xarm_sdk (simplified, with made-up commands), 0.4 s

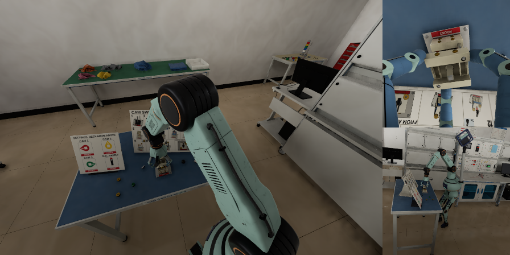R 480 77 97, 0 1 -100, 85 53 0, 65, tips 0 -40 147, 36 21 146, -35 20 147. Base. Camera 40 164 748, 61 -41 -68, -56 -83 0
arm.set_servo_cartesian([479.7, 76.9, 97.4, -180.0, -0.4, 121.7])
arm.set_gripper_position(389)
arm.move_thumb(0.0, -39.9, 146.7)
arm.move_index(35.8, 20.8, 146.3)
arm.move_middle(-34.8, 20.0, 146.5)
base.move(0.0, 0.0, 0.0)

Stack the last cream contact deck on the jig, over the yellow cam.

arm.set_servo_cartesian([479.9, 77.0, 64.2, -180.0, -0.4, 121.7])
arm.set_gripper_position(301)
arm.move_thumb(0.0, -34.4, 145.6)
arm.move_index(29.6, 16.2, 145.0)
arm.move_middle(-30.0, 17.3, 145.5)
base.move(0.1, 0.0, 0.0)
